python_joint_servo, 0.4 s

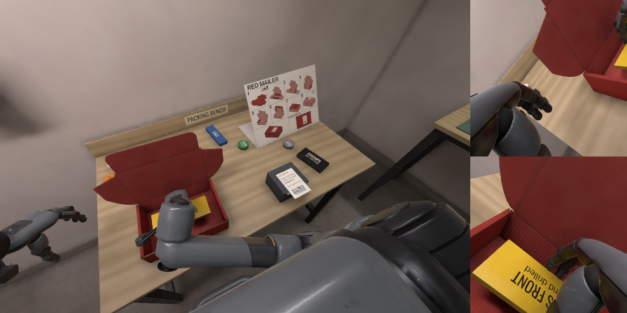R joints 9 12 -62 115 -20 -93 62, 407 39 82, 0 -2 -100, 100 0 0, 64, tips 17 8 123, 27 88 125, 6 88 125, -16 88 121. L joints -20 50 8 137 53 -69 0, 432 320 151, 0 1 -100, -90 43 0, 82, tips 16 2 123, 28 -95 125, 6 -96 125, -17 -96 121. Torso joints 702. Base. Head -24 50. Camera 120 -30 653, 59 -26 -76, -41 -91 0
right.servo_j([0.159, 0.206, -1.077, 2.013, -0.356, -1.625, 1.077])
right.gripper.move(0.064)
right.move_thumb(0.017, 0.008, 0.123)
right.move_index(0.027, 0.088, 0.125)
right.move_middle(0.006, 0.088, 0.125)
right.move_ring(-0.016, 0.088, 0.121)
left.servo_j([-0.351, 0.881, 0.132, 2.385, 0.923, -1.200, 0.006])
left.gripper.move(0.082)
left.move_thumb(0.016, 0.002, 0.123)
left.move_index(0.028, -0.095, 0.125)
left.move_middle(0.006, -0.096, 0.125)
left.move_ring(-0.017, -0.096, 0.121)
torso.move(0.702)
base.move(0.000, 0.000, 0.000)
head.move(-0.420, 0.871)

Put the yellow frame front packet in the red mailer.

right.servo_j([0.117, 0.243, -1.102, 1.884, -0.385, -1.456, 1.159])
right.gripper.move(0.049)
right.move_thumb(0.019, 0.031, 0.121)
right.move_index(0.026, 0.075, 0.125)
right.move_middle(0.006, 0.081, 0.124)
right.move_ring(-0.016, 0.084, 0.121)
left.servo_j([-0.351, 0.881, 0.134, 2.386, 0.925, -1.202, 0.006])
left.move_thumb(0.017, 0.002, 0.123)
head.move(-0.417, 0.871)
